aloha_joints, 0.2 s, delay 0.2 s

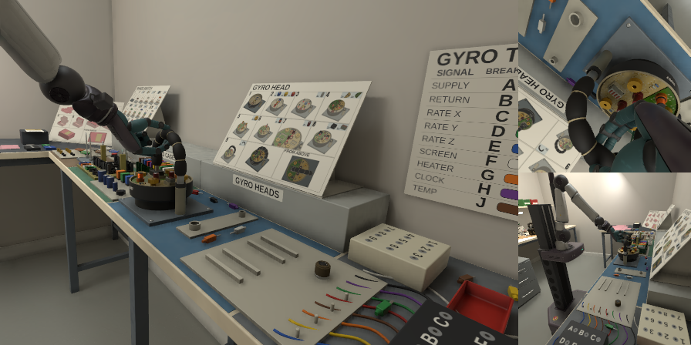R joints -32 9 -11 129 -125 21 -40, 543 90 999, 100 0 6, 6 -1 -100, 22, tips 15 28 124, 23 65 125, 6 65 125, -10 43 55, -22 42 50. Torso joints 601. Base. Camera 165 -587 1081, 72 66 -21, 68 -73 7
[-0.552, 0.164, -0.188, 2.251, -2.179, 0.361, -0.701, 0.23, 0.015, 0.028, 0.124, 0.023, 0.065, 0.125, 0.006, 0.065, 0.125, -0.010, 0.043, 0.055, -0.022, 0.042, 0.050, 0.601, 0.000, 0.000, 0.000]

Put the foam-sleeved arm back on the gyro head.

[-0.546, 0.175, -0.182, 2.254, -2.206, 0.369, -0.670, 0.07, 0.016, 0.048, 0.118, 0.022, 0.056, 0.122, 0.006, 0.055, 0.121, -0.010, 0.044, 0.055, -0.022, 0.042, 0.050, 0.601, 0.000, 0.000, 0.000]
